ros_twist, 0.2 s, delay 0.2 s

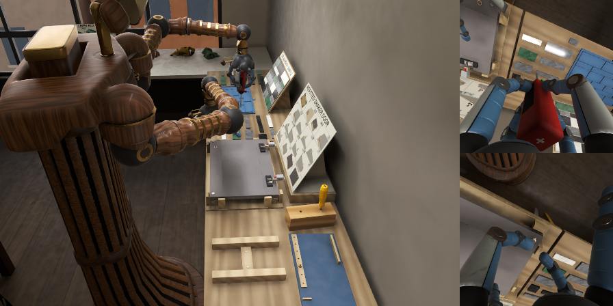R 414 454 113, 0 0 -100, 45 89 0, 24, tips 0 -22 163, 146 0 158, 0 22 163, -146 0 158. L 618 641 290, 0 1 -100, -83 56 1, 35, tips 0 30 176, 26 -1 176, -1 -25 176, -29 1 176. Base. Camera 181 -1121 1097, 17 80 -57, 98 -21 -1

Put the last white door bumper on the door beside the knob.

right_twist: {linear: {x: 0.000, y: 0.000, z: 0.000}, angular: {x: 0.00, y: 0.00, z: 0.00}}
right_gripper: {position: 0.024}
right_thumb: {thumb_x: 0.000, thumb_y: 0.000, thumb_z: 0.000}
right_index: {index_x: 0.000, index_y: 0.000, index_z: 0.000}
right_middle: {middle_x: 0.000, middle_y: 0.000, middle_z: 0.000}
right_ring: {ring_x: 0.000, ring_y: 0.000, ring_z: 0.000}
left_twist: {linear: {x: 0.000, y: 0.000, z: 0.000}, angular: {x: 0.00, y: 0.00, z: 0.00}}
left_gripper: {position: 0.021}
left_thumb: {thumb_x: 0.000, thumb_y: 0.000, thumb_z: 0.000}
left_index: {index_x: 0.000, index_y: 0.000, index_z: 0.000}
left_middle: {middle_x: 0.000, middle_y: 0.000, middle_z: 0.000}
left_ring: {ring_x: 0.000, ring_y: 0.000, ring_z: 0.000}
cmd_vel: {linear: {x: 0.000, y: 0.000}, angular: {z: 0.00}}
